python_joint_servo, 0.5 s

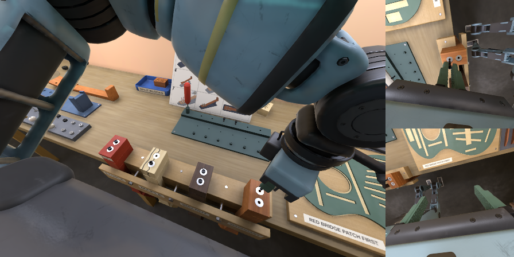R joints 40 115 23 126 132 -102 43, 291 -365 302, 0 0 -100, 0 -100 0, 110. L joints 149 -1 -102 103 120 -73 163, 344 -81 161, 0 1 -100, -92 40 0, 9. Torso joints 403. Base. Head 20 48. Camera 189 27 446, 63 23 -74, 34 -94 0
right.servo_j([0.697, 2.002, 0.401, 2.194, 2.300, -1.781, 0.744])
right.gripper.move(0.110)
left.servo_j([2.604, -0.020, -1.775, 1.795, 2.096, -1.279, 2.840])
left.gripper.move(0.009)
torso.move(0.403)
base.move(0.000, 0.000, 0.000)
head.move(0.350, 0.839)

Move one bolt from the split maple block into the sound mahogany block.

left.servo_j([2.591, -0.028, -1.798, 1.805, 2.079, -1.251, 2.888])
left.gripper.move(0.000)
head.move(0.349, 0.839)
